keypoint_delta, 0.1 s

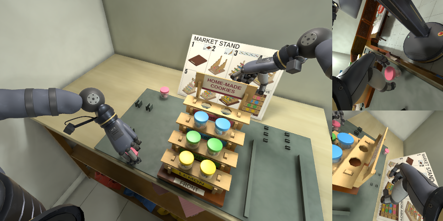R 285 375 463, 0 100 0, -80 0 60, 26, tips 16 19 107, 16 75 108, 6 43 74, -10 40 66, -21 39 60. L -123 515 292, 26 95 17, -55 0 84, 58, tips 15 -10 124, 24 -84 126, 6 -83 125, -10 -40 66, -22 -38 59. Base. Head 22 46. Camera 1375, 0 72 69, 100 0 0

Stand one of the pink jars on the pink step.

R500500500504500497496500503t500500500i500500500m500500500r500500500l500500500 L500500500502500495497500503t500498500i500502500m500502500r500500500l500500500 B500500500
